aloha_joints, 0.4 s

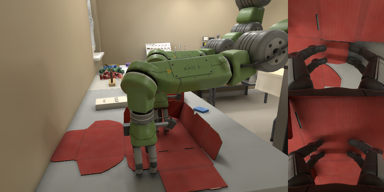R joints -21 9 49 34 143 112 74, 539 -19 12, 1 0 -100, 0 100 0, 63, tips 18 -40 141, 18 39 141, -18 39 141, -18 -41 141. L joints 4 30 27 29 46 -107 -60, 622 180 8, 0 -21 -98, -1 98 -21, 50, tips 18 36 132, 18 -30 130, -18 -30 130, -18 35 132. Torso joints 725. Base. Camera 667 674 346, -11 -96 -28, -99 12 -4
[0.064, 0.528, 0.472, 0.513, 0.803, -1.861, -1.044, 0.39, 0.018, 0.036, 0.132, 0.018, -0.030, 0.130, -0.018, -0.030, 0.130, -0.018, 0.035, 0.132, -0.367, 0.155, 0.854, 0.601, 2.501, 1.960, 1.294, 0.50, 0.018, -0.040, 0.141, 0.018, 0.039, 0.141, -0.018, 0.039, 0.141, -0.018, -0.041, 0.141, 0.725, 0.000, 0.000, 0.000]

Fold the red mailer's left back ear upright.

[0.034, 0.503, 0.535, 0.555, 0.848, -1.961, -0.949, 0.28, 0.019, 0.025, 0.129, 0.018, -0.030, 0.130, -0.018, -0.030, 0.130, -0.018, 0.026, 0.130, -0.368, 0.179, 0.798, 0.573, 2.534, 1.894, 1.328, 0.55, 0.018, -0.036, 0.141, 0.018, 0.048, 0.144, -0.018, 0.048, 0.143, -0.018, -0.037, 0.143, 0.723, 0.000, 0.000, 0.000]
